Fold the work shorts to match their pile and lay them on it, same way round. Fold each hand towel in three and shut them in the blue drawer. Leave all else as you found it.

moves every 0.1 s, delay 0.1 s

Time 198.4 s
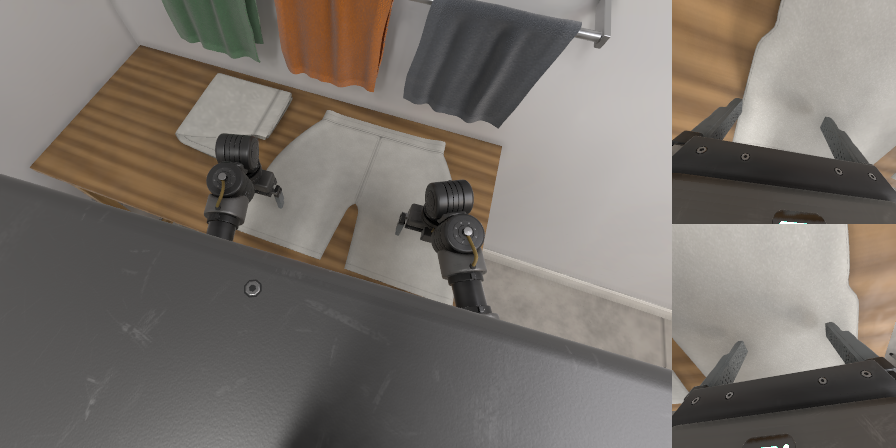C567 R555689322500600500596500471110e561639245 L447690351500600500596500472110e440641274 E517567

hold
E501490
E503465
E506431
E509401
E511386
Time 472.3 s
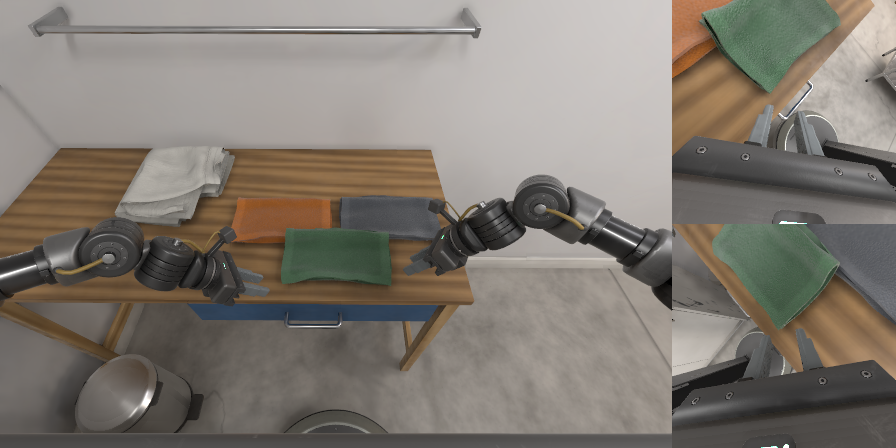C552 R542655341448585510549520585034e625592297 L459657328558579521547490412030e364590288 E500552

R497500500509487492500 L504503492512511507500
R497500500509487492504 L504503492512511507500
R496500500510487492500 L505503491512511508500
R496500500510488492500 L506503491512512508500
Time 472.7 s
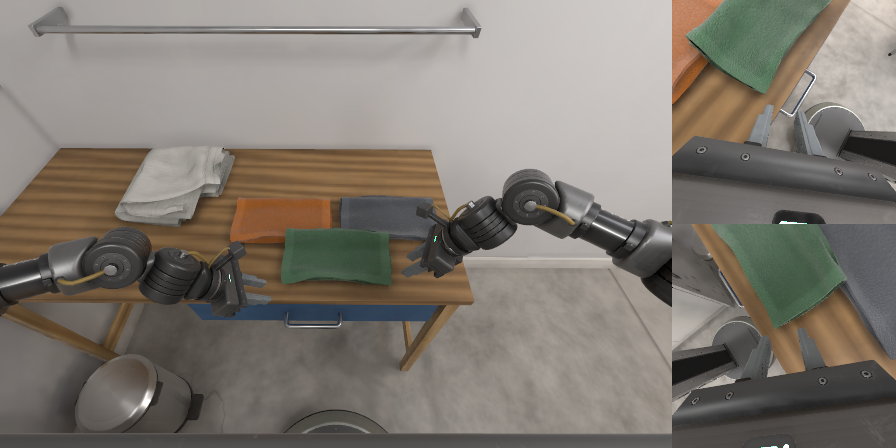C552 R540655341456589513533503594038e623591301 L461659325553581526532509406030e365592288 E500552

R496500500509488492500 L506503492512511507500
R496499500509488492500 L506503493513511507500
R495500500509487492500 L506504492513511507500
R495499500510488492503 L506504492512512508500
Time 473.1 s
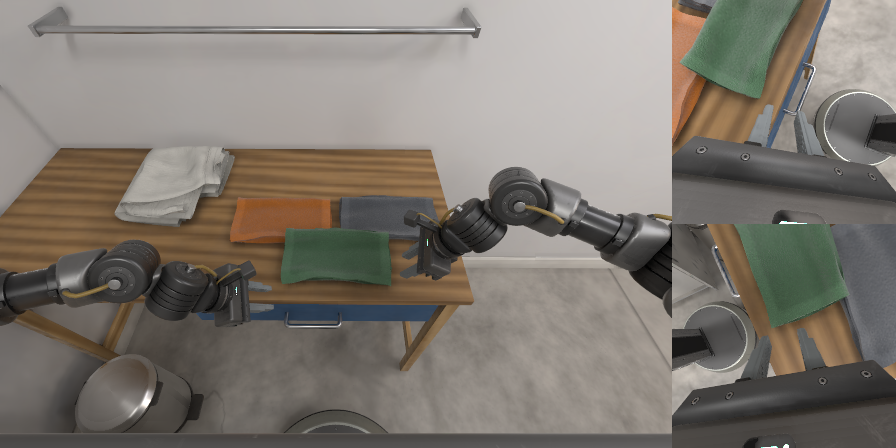C552 R539655341464591518516488598038e619590304 L463660322549581532515528405030e367595287 E500552

R495500500509488492500 L506504492512511507500e505507499
R495500500508489492500 L508505492512510507500e505510497
R495500500505494491500e485492515 L510511493511504507500
R494500499502499491500e479488520 L513518494510499508500
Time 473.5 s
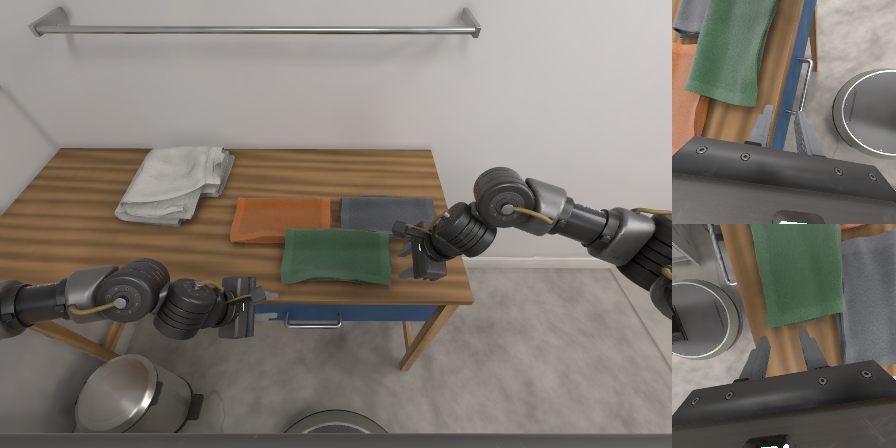C552 R536655341471593523501476597041e614589308 L466663319546580539500544410030e369600286 E500552

R493500498500502491500e474486523 L517528494509496508500
R492500498499503491503e471486523 L520535495509495507500
R491500498500502491500e469487522 L523540495509495506500e534559454
R491499498500502491500e468488520 L522542495509495507500e543560448
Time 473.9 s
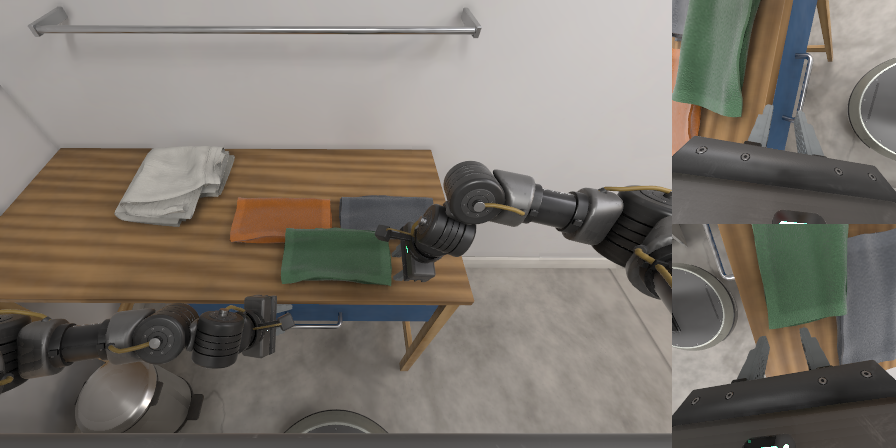C552 R533655340484596524500476597044e604584317 L474676317535579551500554416030e380619275 E500552

R492499498500502492500e471489517 L518538495508495506500e544548458
R494499499500502494500e476488514 L515532496506496505500e539532475
R496500500500501496500 L510521499505497504500
hold
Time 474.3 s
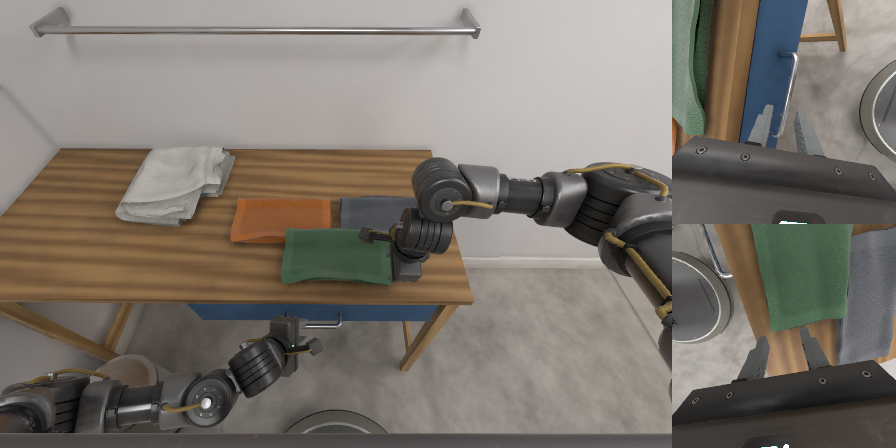C552 R531655340493597524500476597044e595580323 L481689315527577558499561420030e395633264 E500552

hold
hold
hold
hold
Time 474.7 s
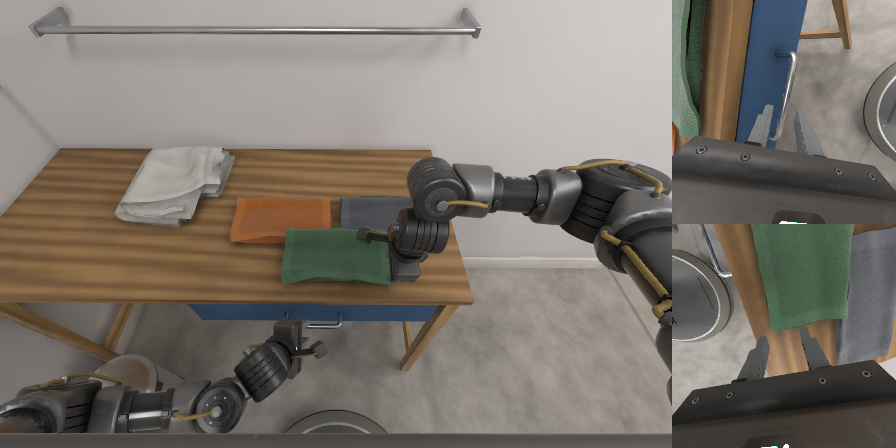C552 R531655340493597524500476597044e594580323 L481689315526576559499561421030e396634264 E500552

L501503502
L502505504
L503509507
L503511509
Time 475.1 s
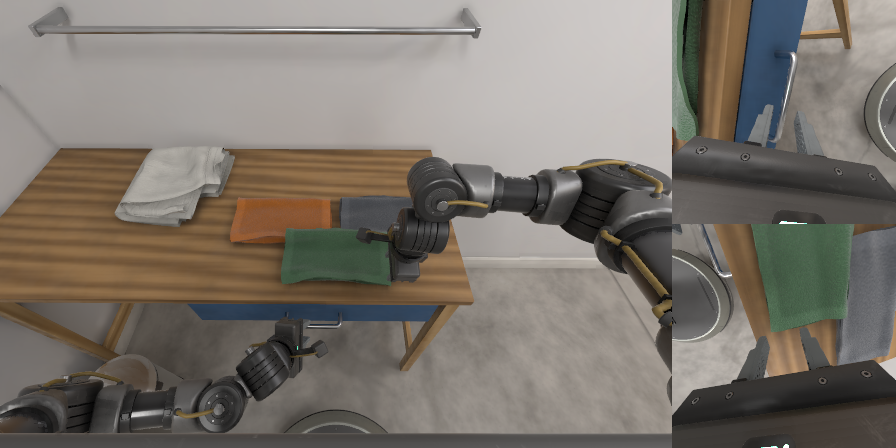C552 R531655340493597524500476597044e594580323 L481691317526576559499562421030e397634264 E500552

L504512509
L504512509500500499500
L504512509
L504511509
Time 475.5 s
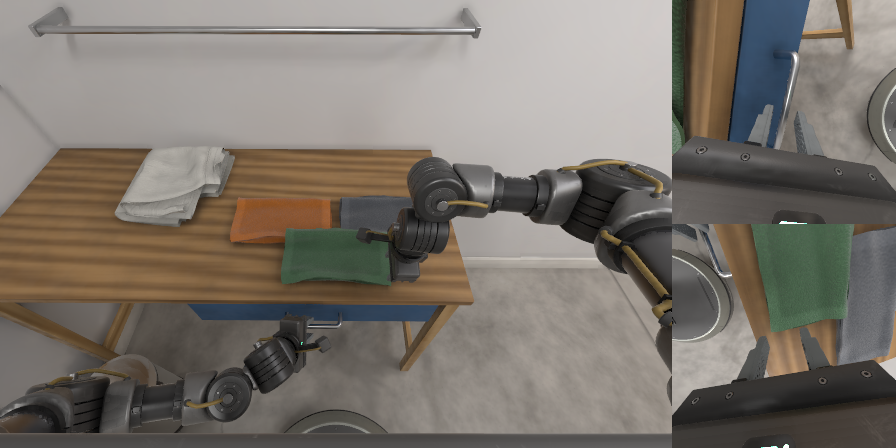C552 R531655340493597524500476597044e594580323 L483696321526576559500562421030e399634265 E500552

L503509507
L502507505
L501504503
hold
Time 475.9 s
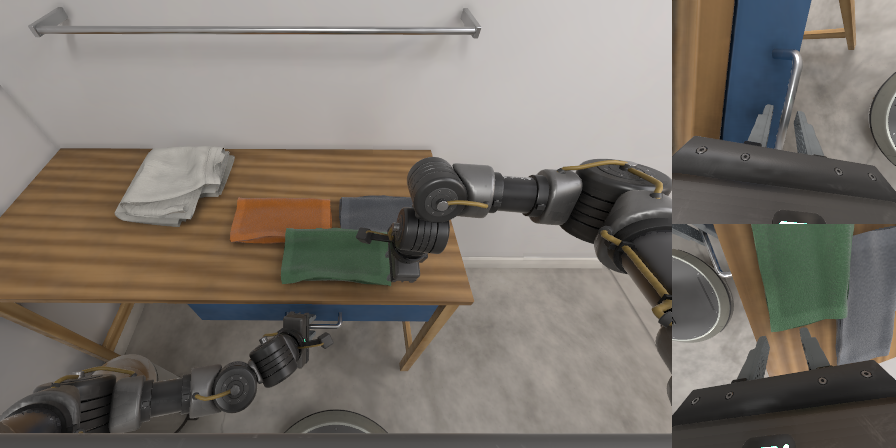C552 R531655340493597524500476597044e594580323 L484699323526576559500562421030e401635266 E500552

hold
L500500500500500500469
hold
hold
hold
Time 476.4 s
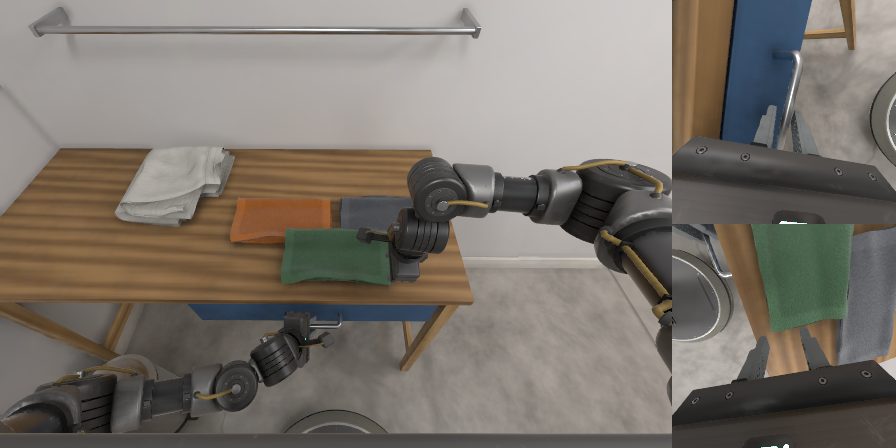C552 R531655340493597524500476597044e594580323 L484699323526576559500562421011e401635266 E500552

L500499500
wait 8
L500498500
hold
hold
L500498499
L500498497
L500498495500501500500
L500498493
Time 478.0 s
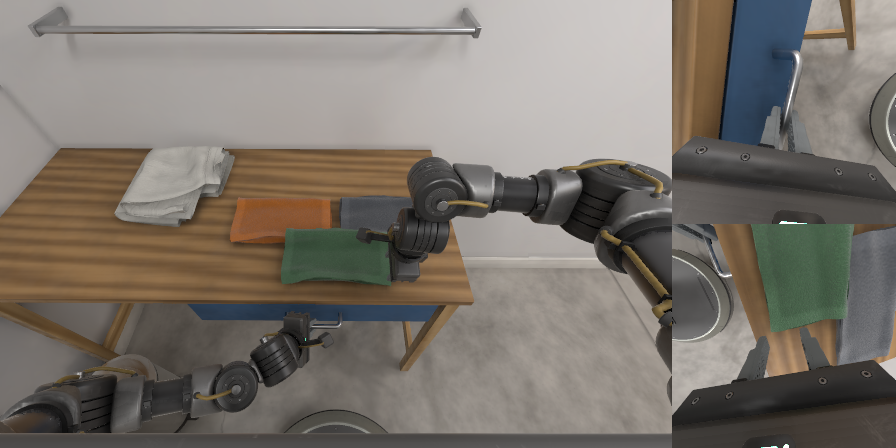C552 R531655340493597524500476597044e594579322 L484699323526576559500562421011e401635265 E500552

L500498490499501500500
L500498489
L500498488
L500498488
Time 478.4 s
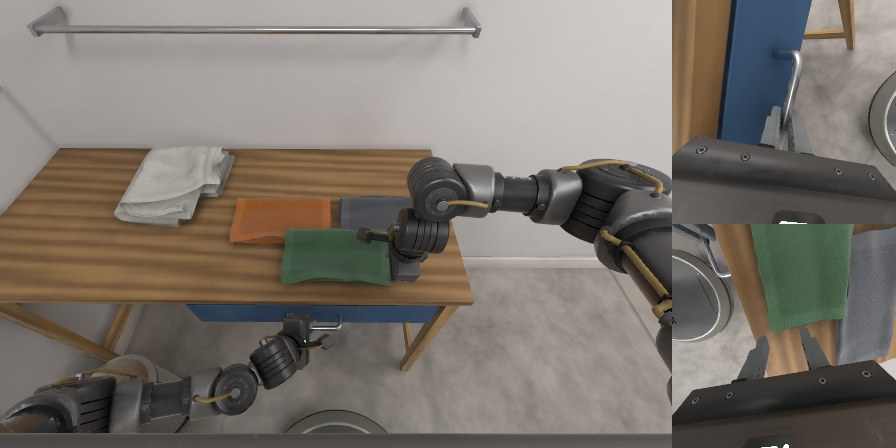C552 R531655340493597524500476597044e594579322 L484699321526576559500561421011e400635264 E500552

L500498488
L500498489499501501500
L500498489
L500498489
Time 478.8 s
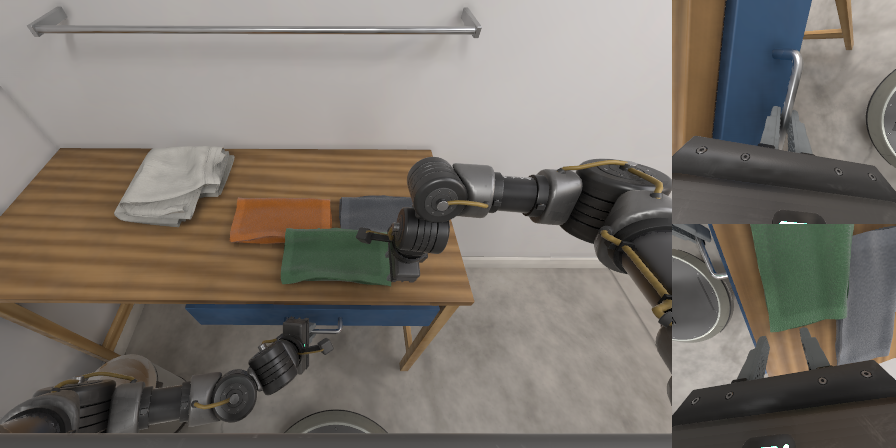C552 R531655340493597524500476597044e594579322 L484699319526576559500561421011e400636263 E500552

L500498490
hold
hold
hold
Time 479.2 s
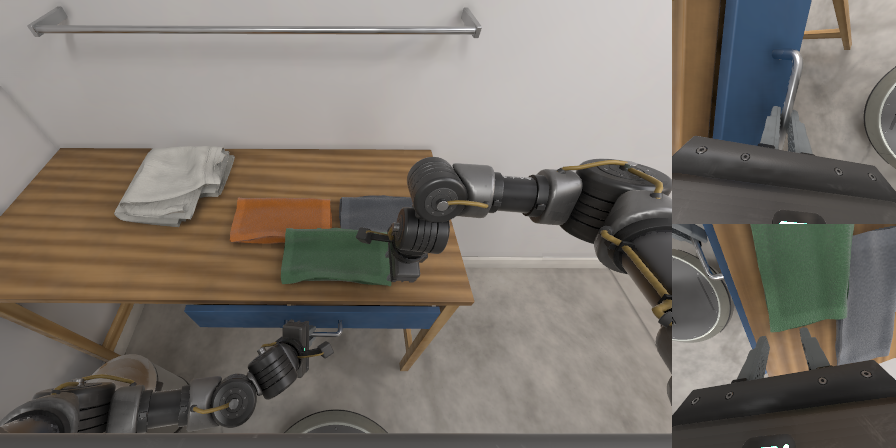C552 R531655340493597524500476597044e594579322 L484699317526576559500561421011e400636262 E500552

Le496497505
Le495492518
L500497494499501500500e494486532
Le496482539
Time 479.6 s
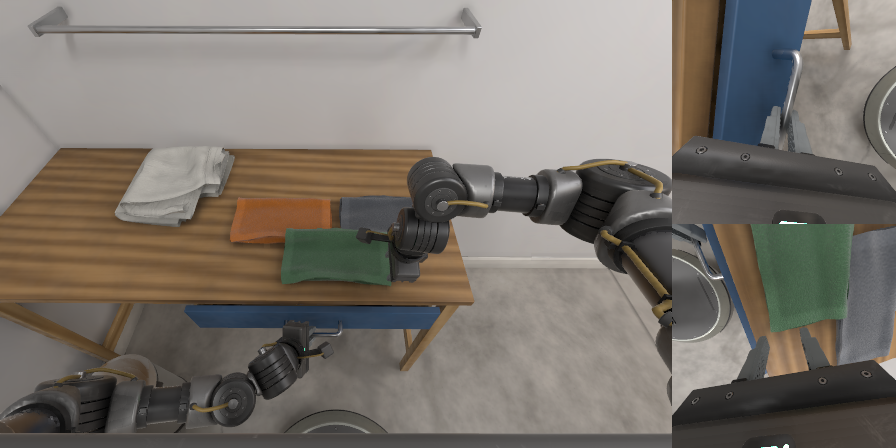C552 R531655340493597524500476597044e594580322 L484699317526577559501561421011e400633269 E500552

Le499481540
Le502480541
Le505479540
L500497496500502501500e508478539
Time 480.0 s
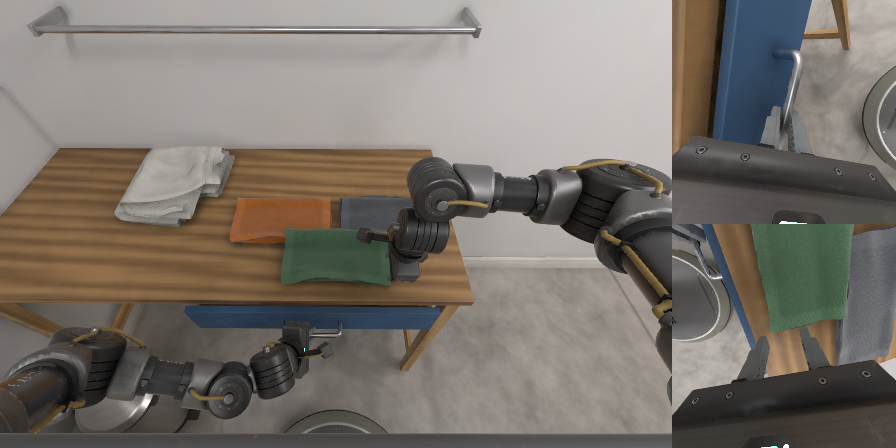C552 R531655340493597524500476597044e594579322 L484699317526577558501560420011e401626284 E500552

Le512477538
Le514477537
Le517476536
Le520476534
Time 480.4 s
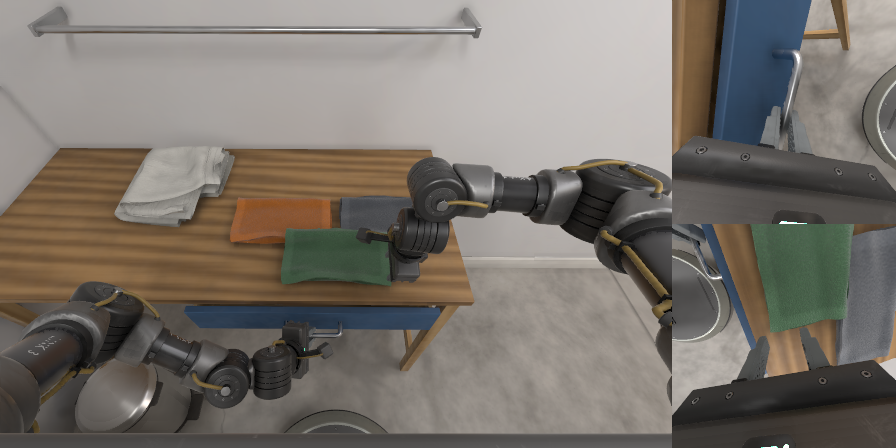C552 R531655340493597524500476597044e594579322 L484699317527577558501560420011e406618298 E500552

Le516481525
hold
hold
hold
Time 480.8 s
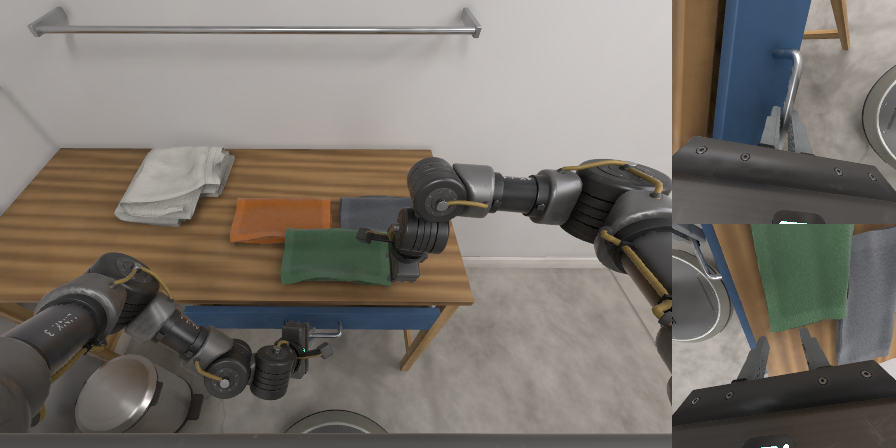C552 R531655340493597524500476597044e594580322 L484699317527577558500560420011e410613304 E500552

L500497493499501501500
L500497488497501501500e493503494
L500498481495501501500e487508488
L500498476495501501500e485511483
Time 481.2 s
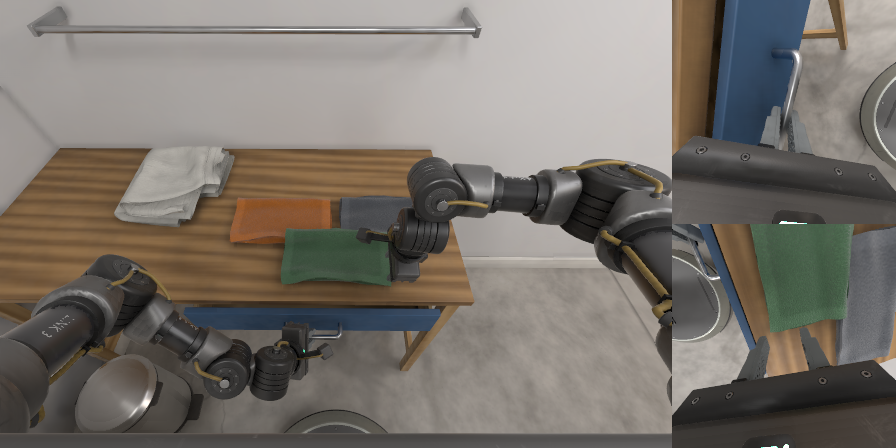C552 R531655340493597524500476597044e594580322 L484699314526579556500558418011e408615302 E500552

L500498474494501501500e485512481
L500498474494501501500e487509484
L500498475494502501500e490506489
L500498474494502501500e492504491
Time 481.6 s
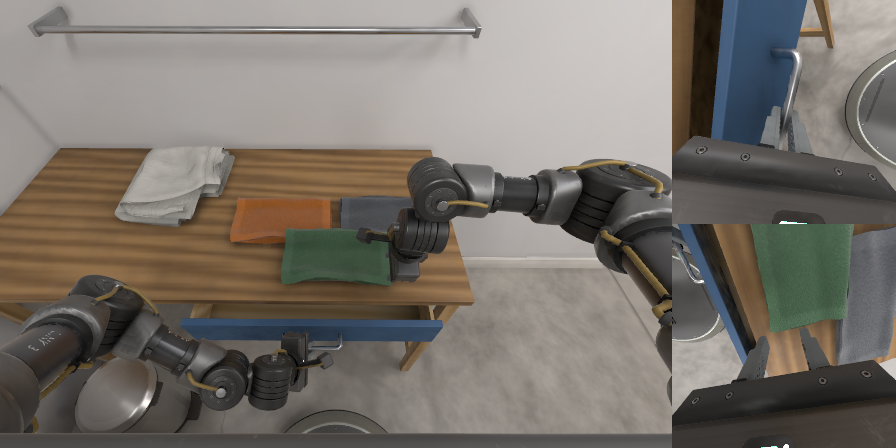C552 R531655340493597524500476597044e594579322 L484699306526583550500552415011e404619296 E500552

L500498474493502501500e491504491
L500498473493502501500
L500498473493502501500
L500498473493502501500
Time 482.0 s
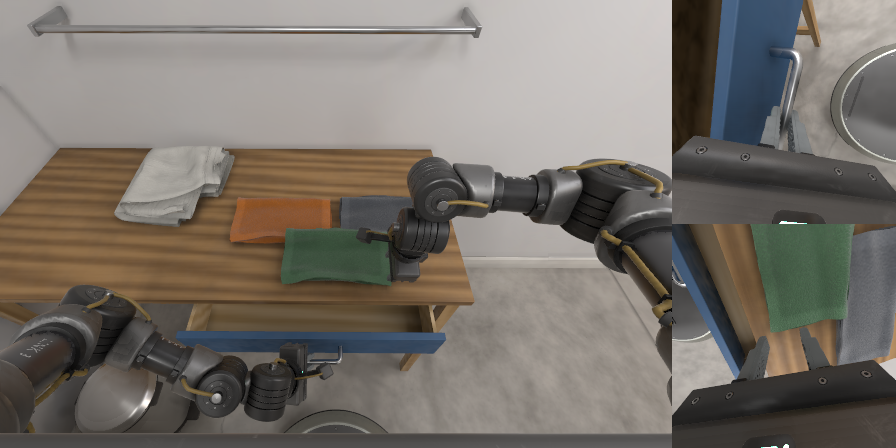C552 R531655340493597524500476597044e594579322 L484699299526586543500545410011e401620292 E500552

L500498473493502501500
L500498473494502501500
L500498473494502500500
L500498473494502500500
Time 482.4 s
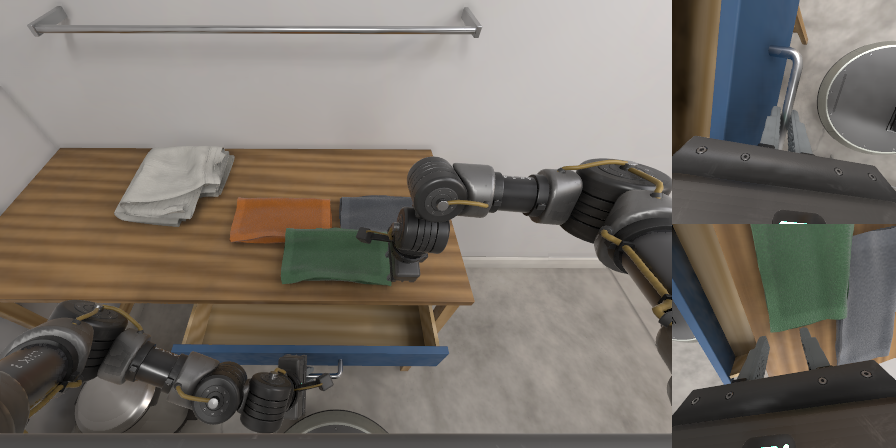C552 R531655340493597524500476597044e594579322 L484699290526590536500537407011e399623287 E500552

L500498474493502501500
L500498473493502501500e494507483
L500498473493502501500
L500498473494502501500
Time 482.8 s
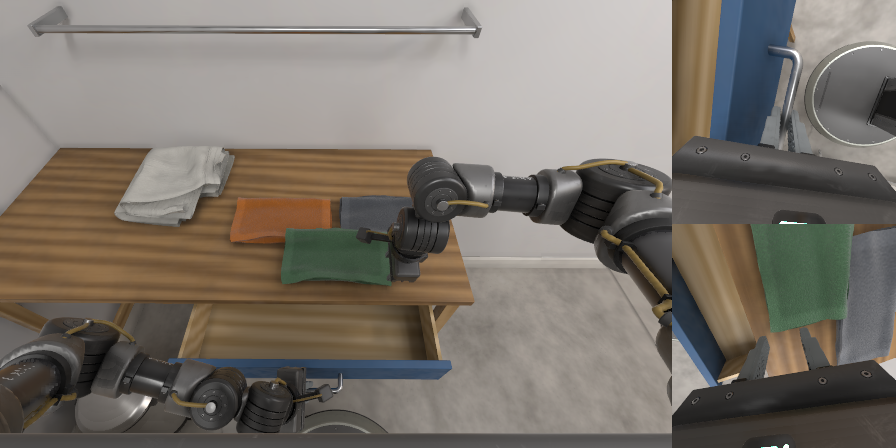C552 R531655340493597524500476597044e594580322 L484699282526592529500530405011e397626282 E500552

L500498476494502501500
L500498481
L500498487
L500498491
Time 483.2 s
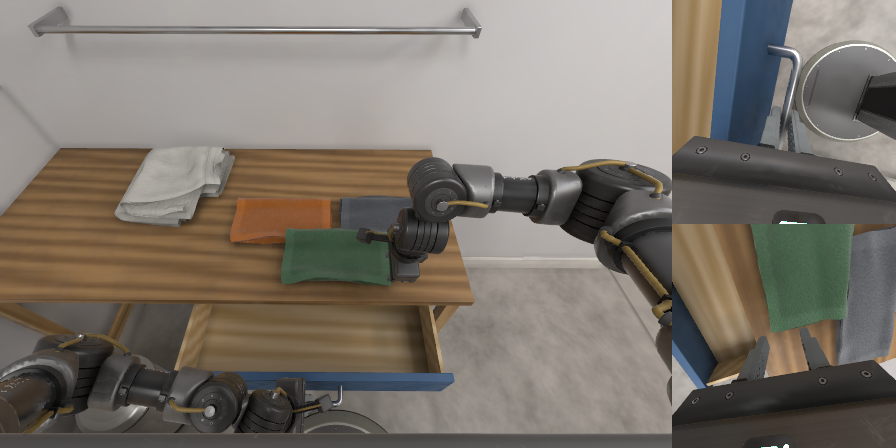C552 R531655340493597524500476597044e594580322 L484699277526593525500525403011e396628278 E500552

hold
hold
L500498492498502500500
L500498490
L500498488
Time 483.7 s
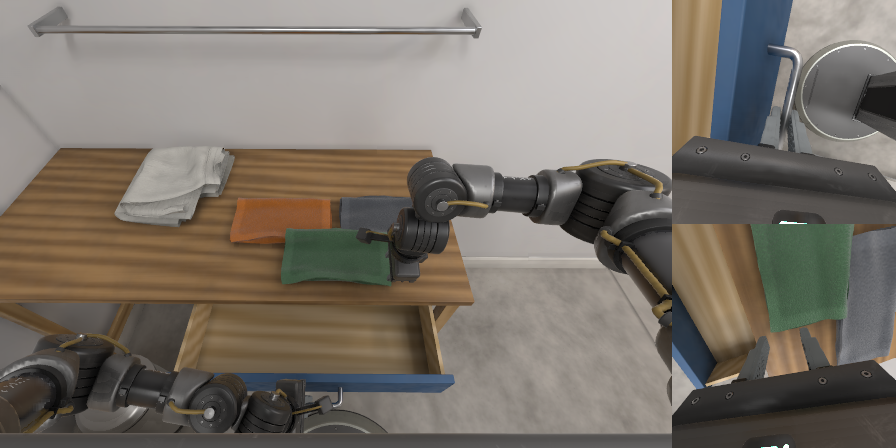C552 R531655340493597524500476597044e594580322 L484699277526594524500524403011e396628277 E500552

L500499487498502500500
L500499487
L500499487
L500499487
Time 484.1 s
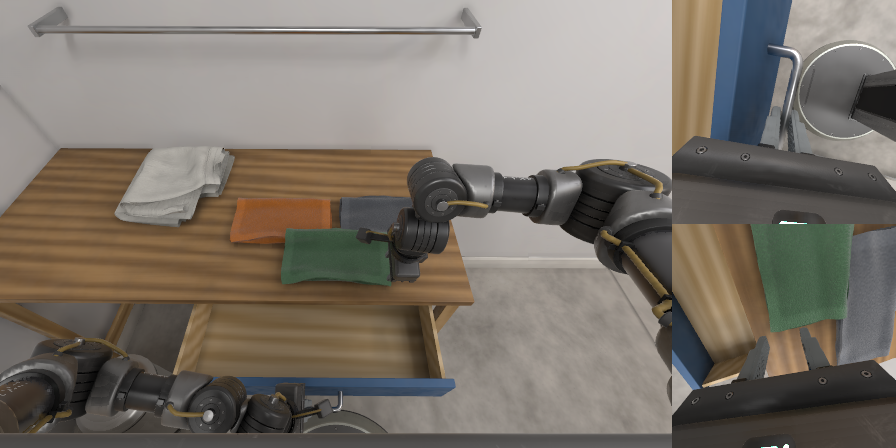C552 R531655340493597524500476597044e594580322 L484699274526594523500523403011e396628276 E500552

L500499488498503501500
L500499487
L500499487498503500500
L500500486498502500500
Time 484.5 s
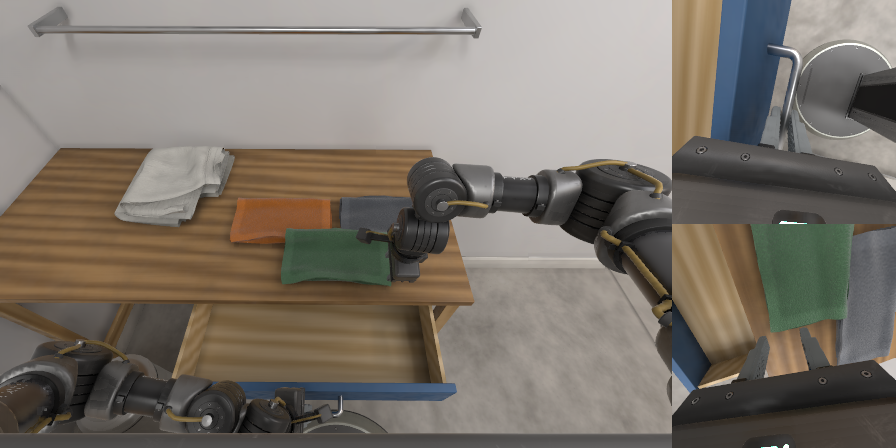C552 R531655340493597524500476597044e594580322 L484699272526594522500522403011e396629275 E500552

L500500487
L500500486498502500500e500502496
L500500487498503500500e500503496
L500500487e500503495
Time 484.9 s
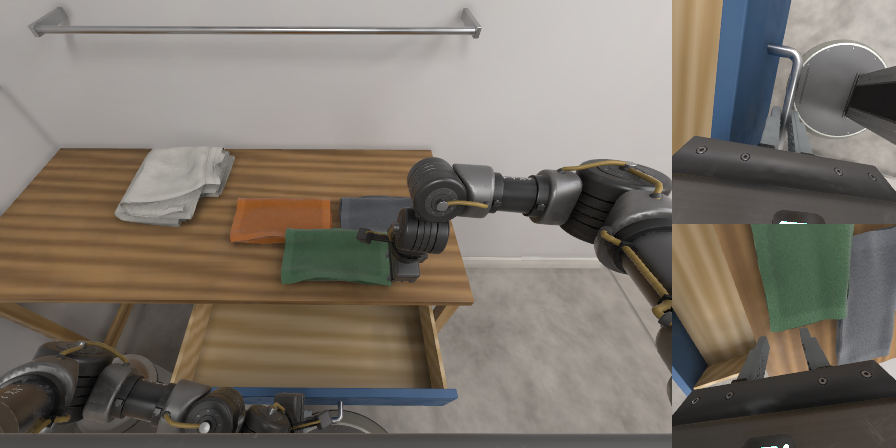C552 R531655340493597524500476597044e594580322 L484699269526594520500521402011e396629275 E500552

L500500487498503501500e500503494
L500500486e500502494
L500500486498503501500e500503494
L500500486497503501500e500503493
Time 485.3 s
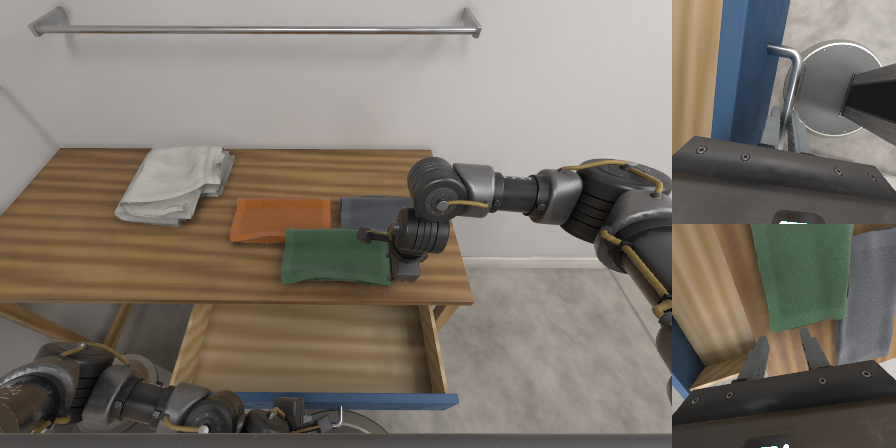C552 R531655340493597524500476597044e594580322 L484699267526595519500520402011e396629275 E500552

L500500486e499503493
L500501486e499503493
L500501486498503500500e499504493
L500501486e499503493
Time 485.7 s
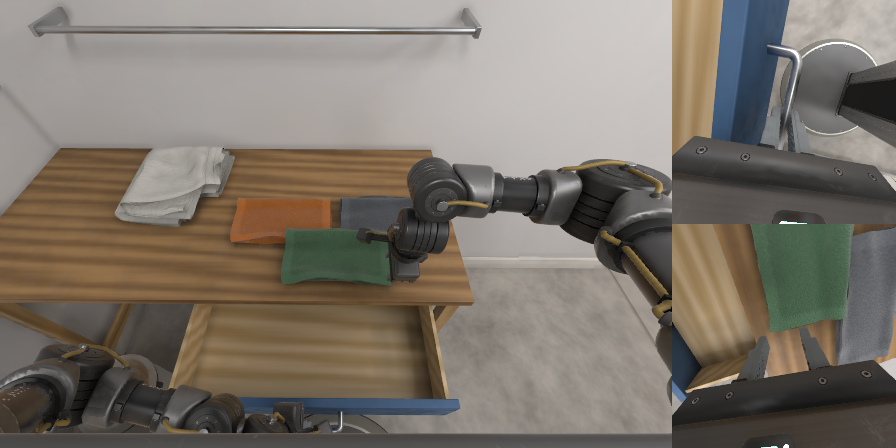C552 R531655340493597524500476597044e594580322 L484699264526595518500518402011e396630274 E500552

L500501486e500503493
L500501486498502501500e501502494
L500501487e501503494
L500501487498503501500e500503494
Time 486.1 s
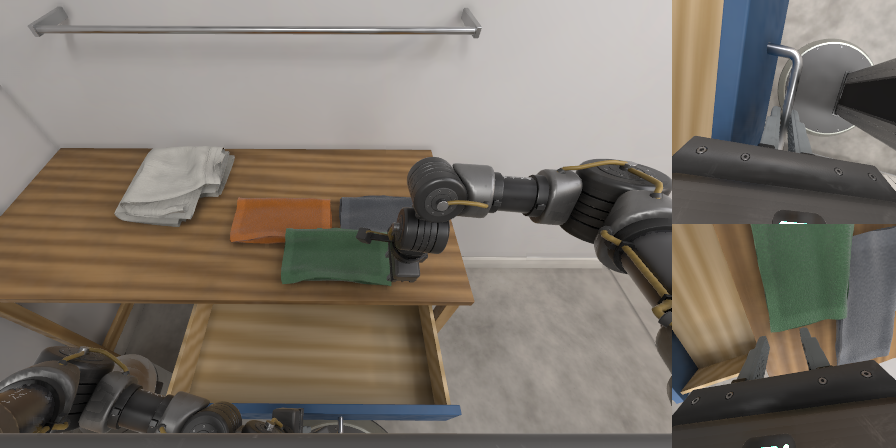C552 R531655340493597524500476597044e595580322 L484699262526595516500517401011e397630273 E500552

L500501487498503501500e499504493
L500501487e499503492
L500501486498503501500e500503492
L500501485e500503493
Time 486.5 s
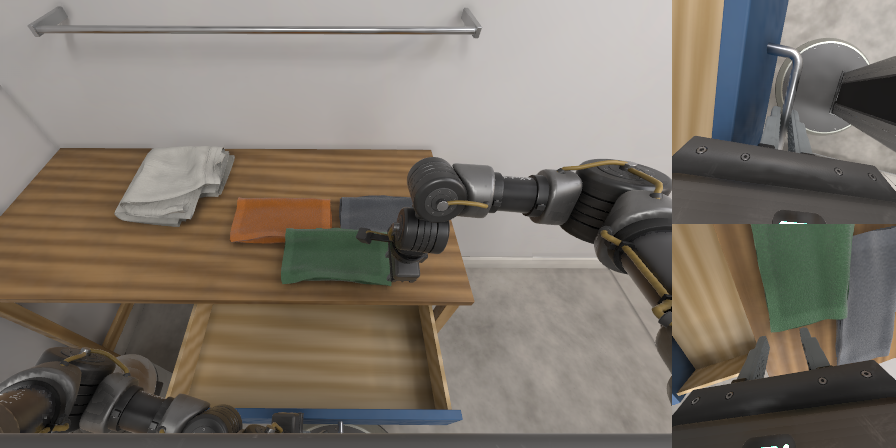C552 R531655340493597524500476597044e594580322 L484699259526595515500516401011e397630273 E500552

L500501486498503501500e500503494
L500501486e500503494
L500501487498503500500e500503494
L500501486e500503494
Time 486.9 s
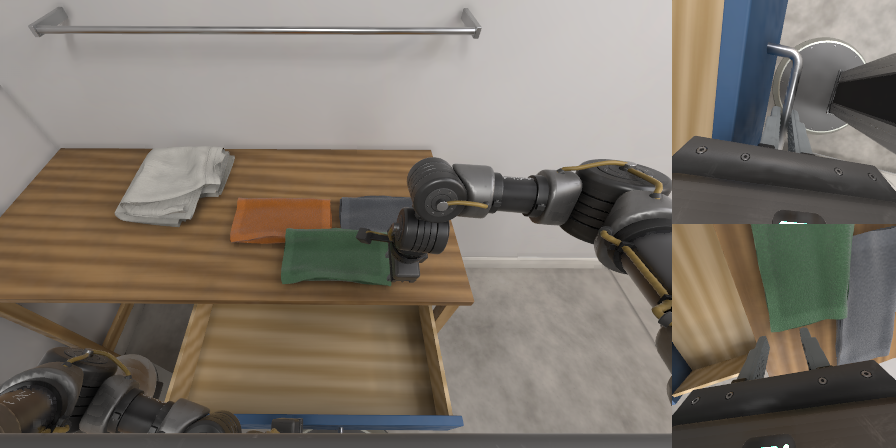C552 R531655340493597524500476597044e594580322 L484699257526595514500515401011e397631273 E500552

L500501486498503501500e500503495
L500501486498503501500
L500501487
L500501486
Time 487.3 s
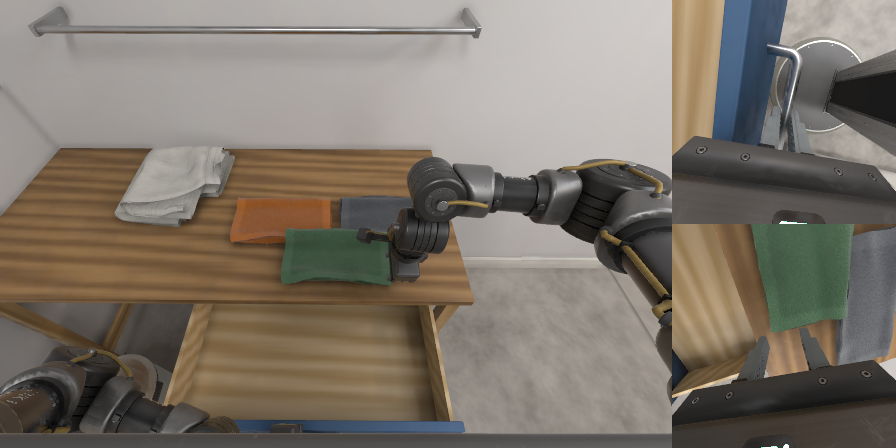C552 R531655340493597524500476597044e594580323 L484699255526596513500514401011e398631274 E500552

L500501486498503501500
L500501486
L500501485
L500501486
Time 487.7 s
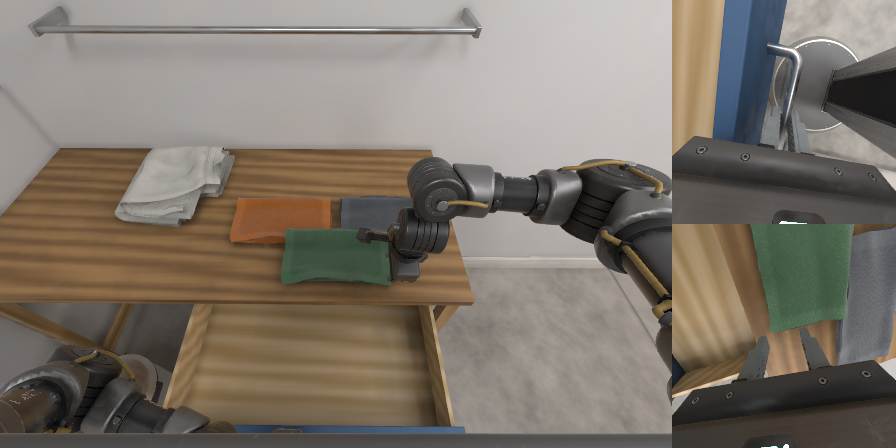C552 R531655340493597524500476597044e595580323 L484699252526596512500513401011e399631274 E500552

L500501486498503500500
L500501487
L500501485
L500501486
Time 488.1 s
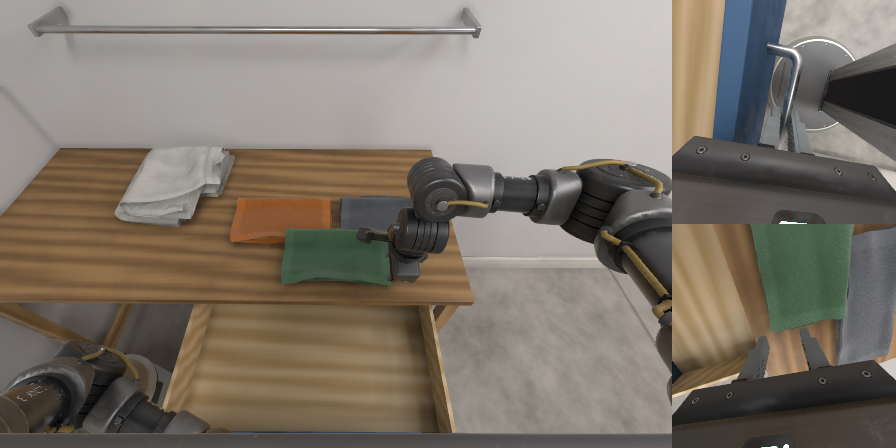C552 R531655340493597524500476597044e594580322 L484699249526596511500512401011e401631275 E500552

L500501487498503501500
L500501487
L500501486
L500501486
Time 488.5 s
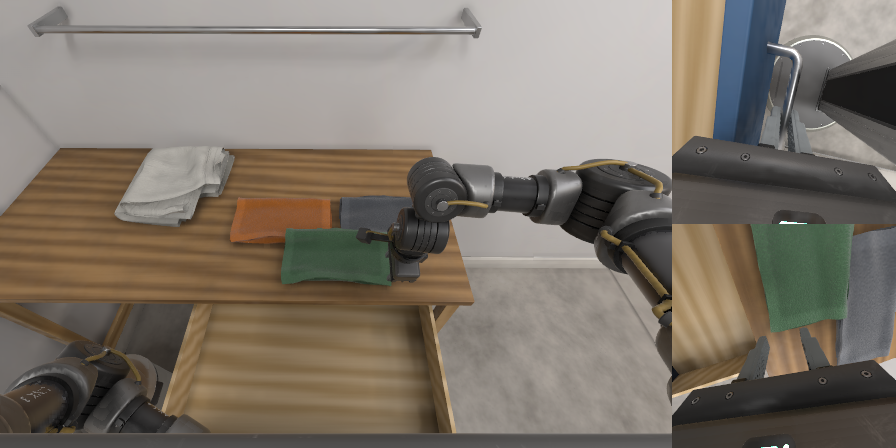C552 R531655340493597524500476597044e595580322 L484699247526596511500511401011e402631276 E500552

L500501486498503500500
L500501486
L500501486
L500501487
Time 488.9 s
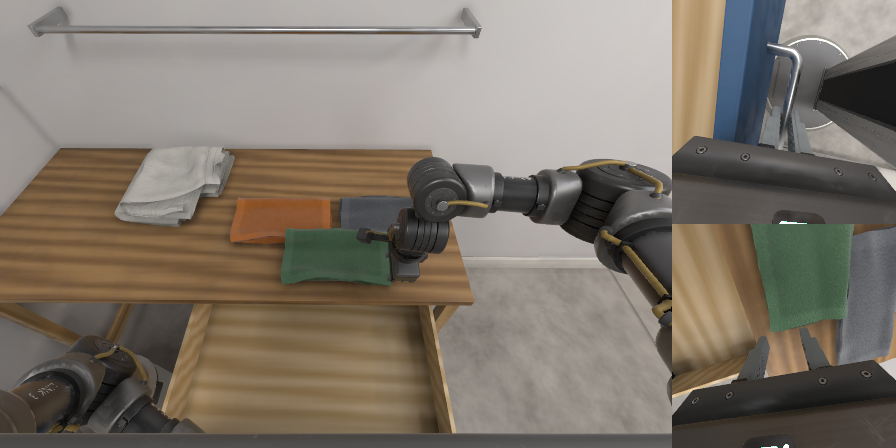C552 R531655340493597524500476597044e594580322 L484699244526596510500510401011e404631277 E500552

hold
hold
hold
L500500499500500500500
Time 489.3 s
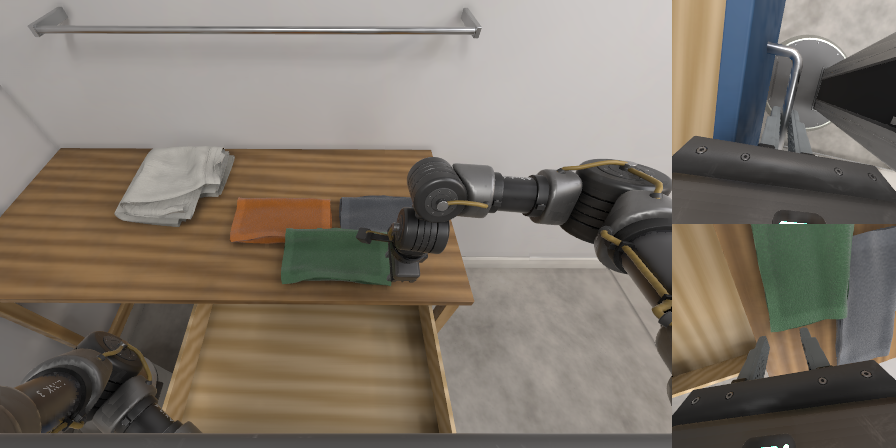C552 R531655340493597524500476597044e594580322 L483699243526596510500510400011e405631278 E500552

hold
hold
hold
L500500500500500500500
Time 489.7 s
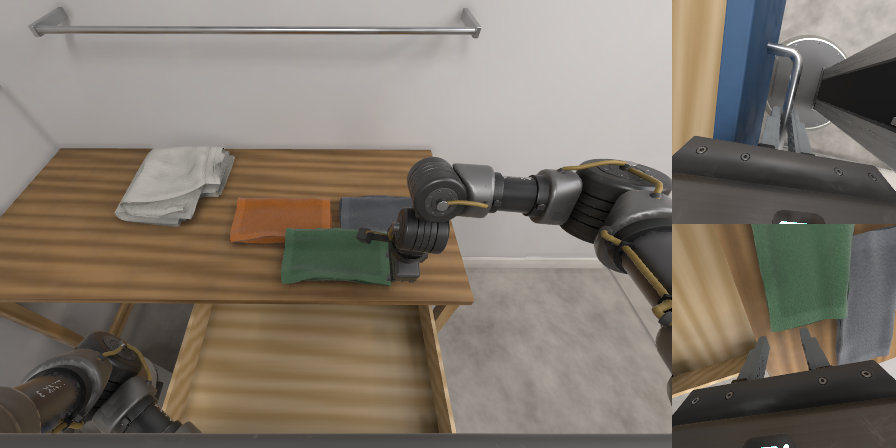C552 R531655340493597524500476597044e594580323 L483699243526596510500510401011e405631278 E500552

hold
hold
hold
L500500500500500500516
hold
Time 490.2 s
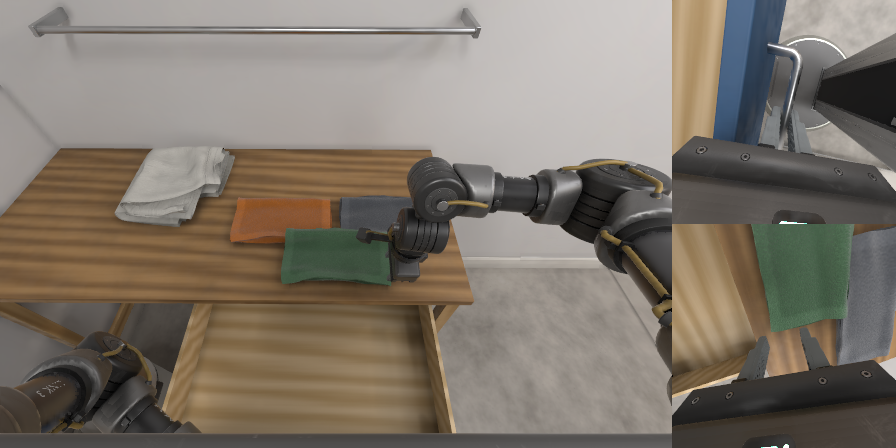C552 R531655340493597524500476597044e594580323 L483699244526596510500510401011e405631278 E500552

hold
hold
hold
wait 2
L498492498499503501500
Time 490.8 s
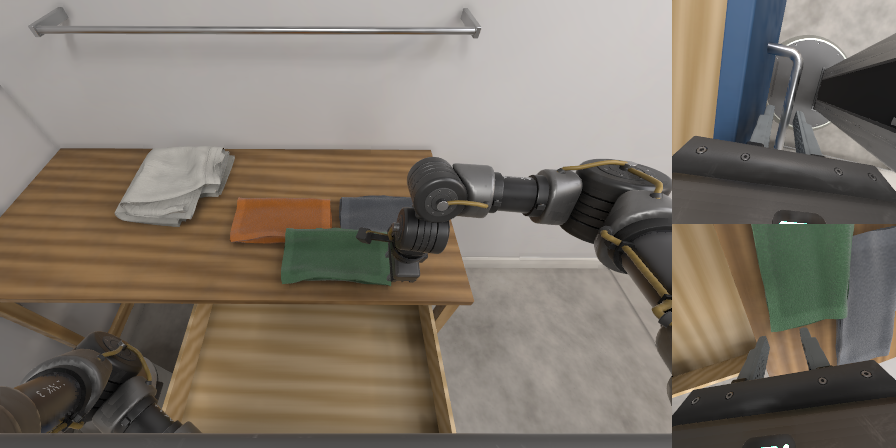C552 R531655340493597524500476597044e594580323 L483699244526596510500510401027e405631278 E500552

L495480496
L492471496500502501500
L493467501501501500504
L493468505e487495499
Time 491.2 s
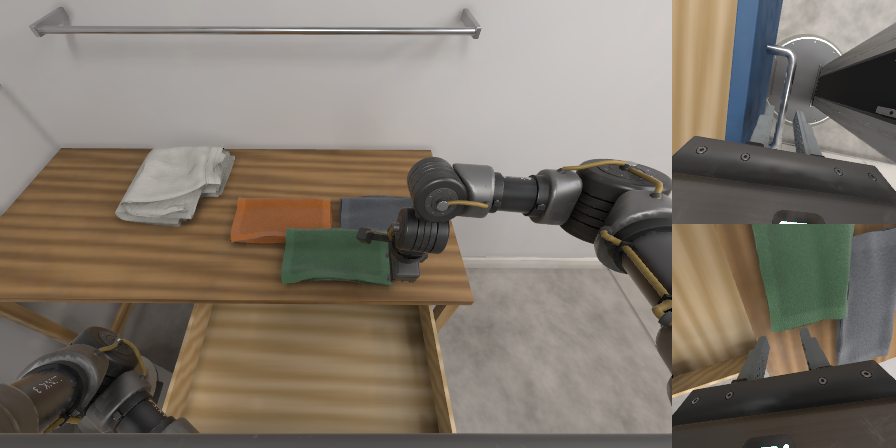C552 R531655340493597524500476597044e595580323 L481689243526596509497510401031e405628284 E500552

L493468507500500501504
L490470508
L492470511500500501504
L494470516
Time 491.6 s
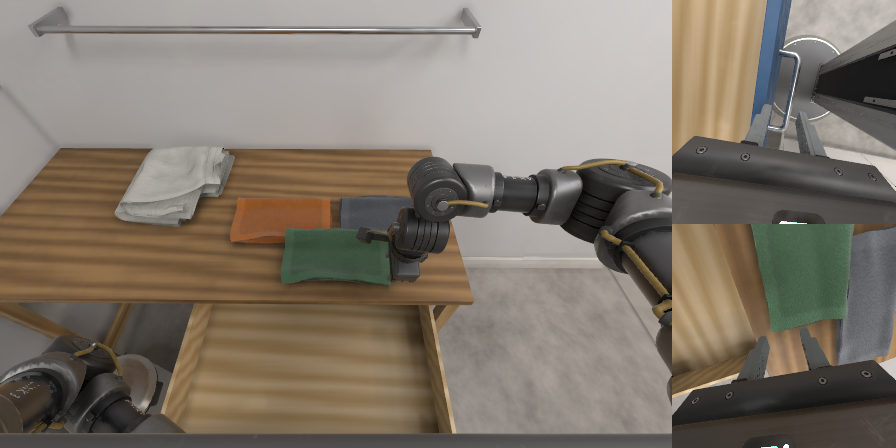C552 R531655340493597524500476597044e595580323 L478677247525596508497509400039e396628276 E500552

L495471518
L496478515
hold
L499498502
